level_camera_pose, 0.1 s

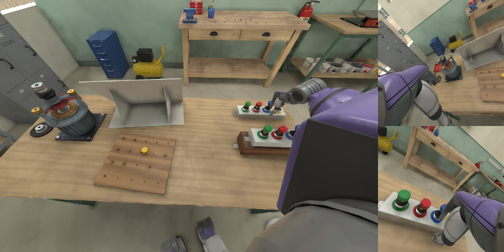R 429 470 463, 0 100 1, 31 -1 95, 21, tips 15 19 124, 15 67 124, 6 43 74, -10 40 66. L -456 137 8, 0 100 0, 41 0 -91, 96, tips 15 12 123, 21 -106 124, 4 -106 125, -12 -107 122. Base. Head -24 53. Camera 567, 0 80 60, 100 0 0
R607617366500600501531499595021t500500500i500500500m500500500r500500500 L386534252500600500541500409096t500500500i500500500m500500500r500500500 B500500500 E500500

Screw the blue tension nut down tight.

R605618370500600500530500595022i500503500m500501500 E499500
